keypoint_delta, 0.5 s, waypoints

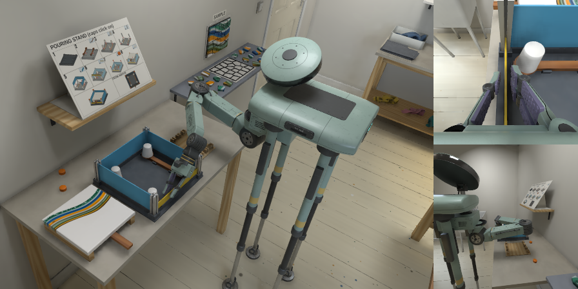R -67 1199 1150, -39 70 -60, -84 0 55, 20. Base. Camera 2085, 7 62 78, 99 -11 0

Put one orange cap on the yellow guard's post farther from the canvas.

R499450505500500500500500500 B500500500
